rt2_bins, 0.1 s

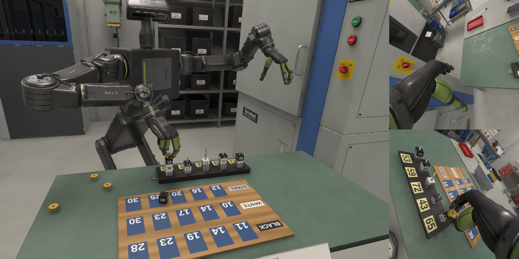R 396 -183 105, 0 1 -100, 99 15 1, 18, tips 15 31 123, 24 63 125, 6 64 124, -10 42 56, -22 42 51. L 501 329 336, 0 0 -100, -100 0 0, 96, tips 15 12 123, 21 -106 124, 4 -106 125, -13 -107 122, -28 -104 102. Base. Camera 994 -674 480, -65 68 -34, 71 70 3

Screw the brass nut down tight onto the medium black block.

0 128 128 128 129 128 85 247 128 128 128 128 128 128 128 128 128 128 128 128 128 128 128 128 128 128 128 128 128 0 128 128 128 128 128 128 128 128 128 128 128 128 128 128 128 128 128 128
